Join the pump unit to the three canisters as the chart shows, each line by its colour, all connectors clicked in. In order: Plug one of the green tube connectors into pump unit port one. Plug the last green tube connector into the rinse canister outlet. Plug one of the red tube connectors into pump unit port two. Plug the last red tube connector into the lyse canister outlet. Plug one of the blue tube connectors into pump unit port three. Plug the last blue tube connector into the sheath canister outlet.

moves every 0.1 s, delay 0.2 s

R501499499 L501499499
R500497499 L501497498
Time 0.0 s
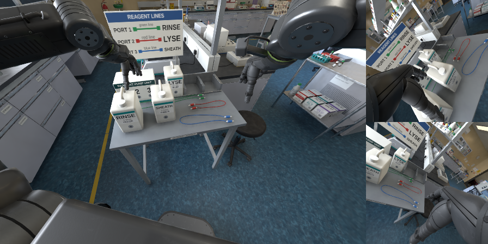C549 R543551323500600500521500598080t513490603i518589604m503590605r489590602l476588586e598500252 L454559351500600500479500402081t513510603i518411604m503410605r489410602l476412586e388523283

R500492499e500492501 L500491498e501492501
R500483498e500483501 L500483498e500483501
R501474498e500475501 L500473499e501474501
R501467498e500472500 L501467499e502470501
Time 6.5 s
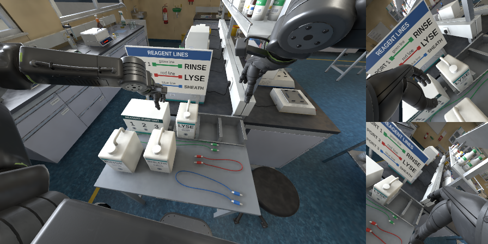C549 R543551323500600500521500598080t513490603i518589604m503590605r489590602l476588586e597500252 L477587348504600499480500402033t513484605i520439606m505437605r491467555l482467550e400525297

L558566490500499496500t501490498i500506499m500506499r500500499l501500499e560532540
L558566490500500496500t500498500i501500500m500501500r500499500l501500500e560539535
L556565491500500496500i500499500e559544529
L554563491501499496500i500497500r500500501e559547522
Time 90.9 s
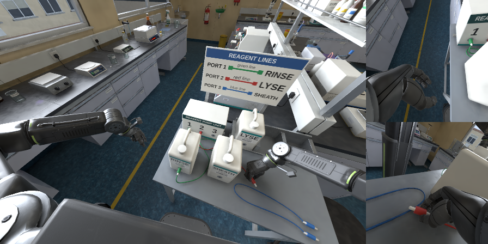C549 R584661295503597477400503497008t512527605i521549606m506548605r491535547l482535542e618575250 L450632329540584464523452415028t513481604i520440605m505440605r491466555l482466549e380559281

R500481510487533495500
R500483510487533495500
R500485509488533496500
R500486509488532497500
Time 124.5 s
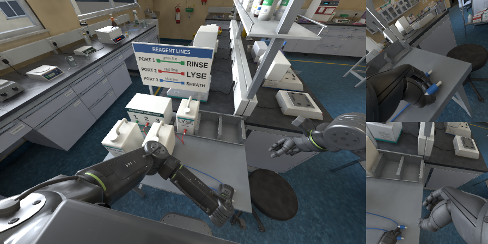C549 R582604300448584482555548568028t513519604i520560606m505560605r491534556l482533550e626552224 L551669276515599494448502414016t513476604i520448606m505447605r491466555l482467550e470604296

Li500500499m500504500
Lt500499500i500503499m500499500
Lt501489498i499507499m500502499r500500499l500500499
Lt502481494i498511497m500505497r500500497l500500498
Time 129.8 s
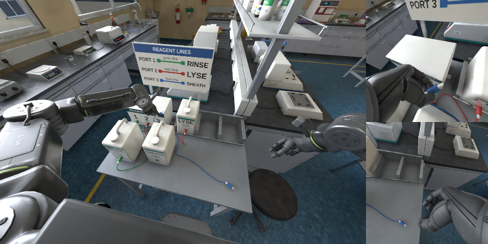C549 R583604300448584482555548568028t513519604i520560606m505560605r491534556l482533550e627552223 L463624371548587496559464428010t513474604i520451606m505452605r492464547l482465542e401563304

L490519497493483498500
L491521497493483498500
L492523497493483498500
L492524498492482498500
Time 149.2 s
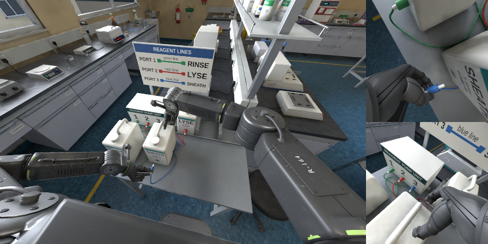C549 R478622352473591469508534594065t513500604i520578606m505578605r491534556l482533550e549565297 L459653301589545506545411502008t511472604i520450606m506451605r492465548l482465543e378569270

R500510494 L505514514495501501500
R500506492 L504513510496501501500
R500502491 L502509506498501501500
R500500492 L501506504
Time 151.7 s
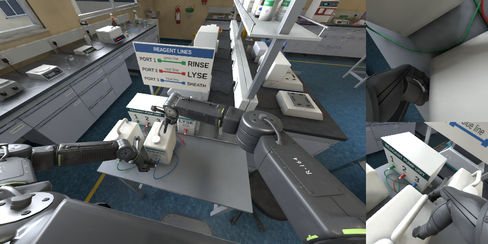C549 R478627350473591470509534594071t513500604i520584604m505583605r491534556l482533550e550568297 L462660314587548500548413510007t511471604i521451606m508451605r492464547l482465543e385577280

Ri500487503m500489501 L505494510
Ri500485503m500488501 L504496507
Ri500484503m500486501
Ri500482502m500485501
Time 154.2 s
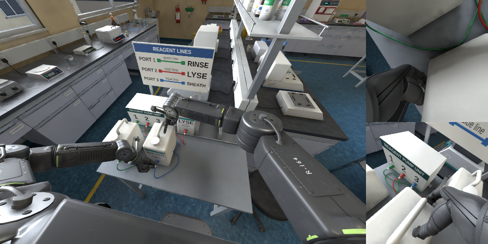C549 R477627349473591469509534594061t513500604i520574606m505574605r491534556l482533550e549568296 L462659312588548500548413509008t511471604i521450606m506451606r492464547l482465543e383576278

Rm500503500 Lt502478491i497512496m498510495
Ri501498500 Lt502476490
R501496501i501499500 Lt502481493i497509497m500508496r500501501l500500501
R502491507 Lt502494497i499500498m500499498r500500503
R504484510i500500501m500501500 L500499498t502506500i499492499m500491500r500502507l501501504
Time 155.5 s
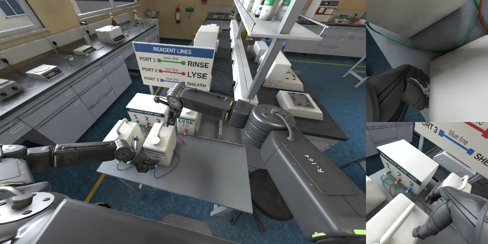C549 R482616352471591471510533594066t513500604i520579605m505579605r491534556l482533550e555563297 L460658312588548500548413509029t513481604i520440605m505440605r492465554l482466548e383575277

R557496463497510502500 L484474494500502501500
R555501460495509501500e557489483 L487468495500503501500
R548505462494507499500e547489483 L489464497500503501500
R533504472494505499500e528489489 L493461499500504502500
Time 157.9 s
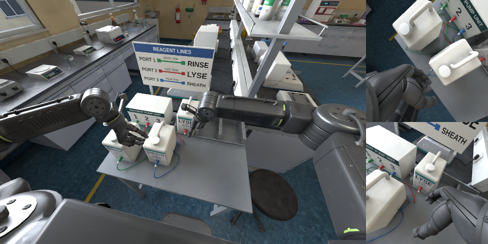C549 R508614334465589471524538589066t513500604i520579605m505579605r491534556l482533550e585557290 L460602315582556488556417498028t513481604i520440605m505440605r492466555l482467550e377558274

hold
hold
hold
hold
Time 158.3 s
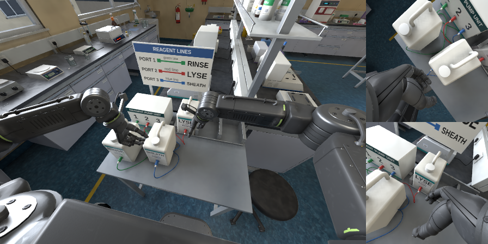C549 R508614334465589471524538589066t513500604i520579605m505579605r491534556l482533550e585557290 L460602315582556488556417498028t513481604i520440605m505440605r492466555l482467550e377558274

done
